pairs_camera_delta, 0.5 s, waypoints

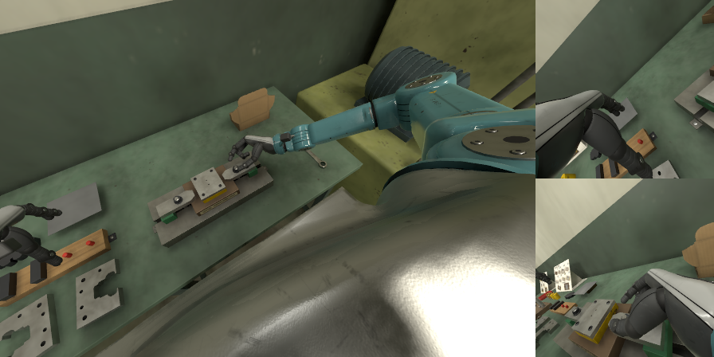R -102 -51 571, -69 72 1, -66 -64 40, 21, tips 15 22 124, 16 71 125, 6 44 73. L -458 122 381, 0 51 86, 55 72 -42, 96, tips 15 12 123, 21 -106 124, 4 -106 125. Base. Head -34 59. Camera 1442, 0 -51 -86

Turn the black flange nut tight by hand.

R: position x=-1 y=-1 z=+0 rotation rx=-0.1 ry=-4.9 rz=-7.2 grip=+1 thumb thumb_x=+0 thumb_y=+0 thumb_z=+0 middle middle_x=+0 middle_y=+0 middle_z=+1 | L: position x=+0 y=+0 z=+0
